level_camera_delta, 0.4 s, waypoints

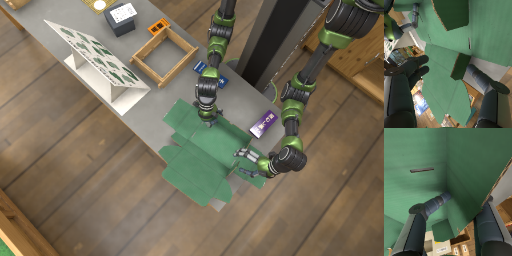R 167 1145 376, 43 90 -5, 50 -19 84, 0, tips 0 -2 142, 12 11 144, -12 12 144. L 254 1076 172, -74 61 28, 32 69 -65, 73, tips 0 46 146, 12 -44 147, -12 -44 147. Base. Camera 1167, 5 96 28, 100 -5 0

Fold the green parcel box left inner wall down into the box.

R501505500500500500500t500517491i500479489m500475485 L600504490510497504518t500509500i500491500m500491500 B500500500
